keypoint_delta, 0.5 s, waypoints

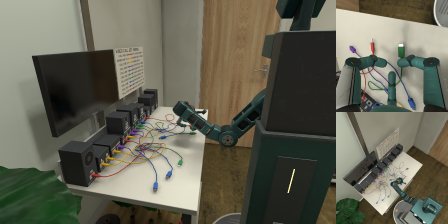R 123 485 1044, 13 88 46, -49 46 -74, 28, tips 0 -22 137, 19 11 136, -20 11 136. Base. Camera 535, 0 35 94, 100 1 0

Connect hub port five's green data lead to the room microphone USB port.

R550497478391503491392469511t500505497i492496496m508496497 B500500500
